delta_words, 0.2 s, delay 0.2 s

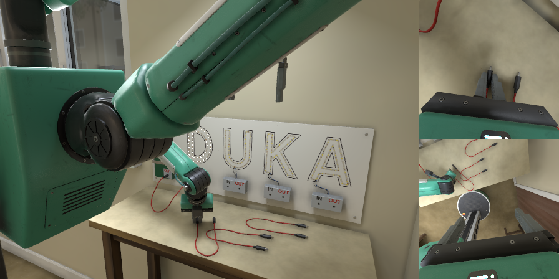R 104 42 623, 0 100 0, 84 0 -54, 110. L -47 516 889, -2 91 42, 100 0 5, 11. Camera 532, 0 23 97, 100 0 0

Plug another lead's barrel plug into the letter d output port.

R right 0 tipaway 0 L left 4 up 45 away 18 cw 5 close 11
